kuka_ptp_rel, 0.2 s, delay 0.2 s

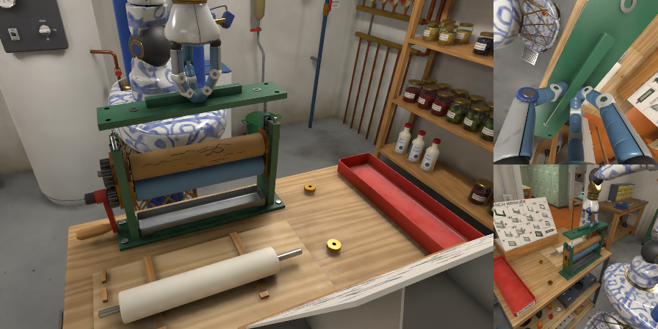R joints -38 2 -35 110 1 65 2, 430 19 301, 4 0 -100, 100 -1 4, 6, tips 0 -22 145, 3 3 147, -6 3 145. Torso joints 585. Base. Camera 987 -124 519, -77 34 -54, 39 92 2

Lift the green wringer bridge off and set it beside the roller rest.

PTP_REL {A1 -0.09, A2 -0.05, A3 0.07, A4 -0.03, A5 -0.06, A6 0.07, A7 0.18}
GRIP(44.9)
